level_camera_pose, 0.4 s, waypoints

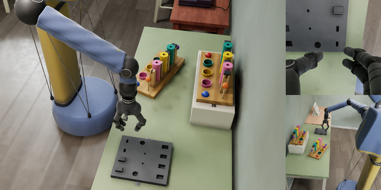R -55 1220 1021, 0 100 0, -97 0 24, 44, tips 0 -34 177, 15 32 178, -15 33 178. Base. Camera 1353, 0 70 71, 100 -1 0
R486805505500600500403500524044t500500500i500500500m500500500 B500500500

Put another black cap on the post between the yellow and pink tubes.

R477818477500600500402500518045
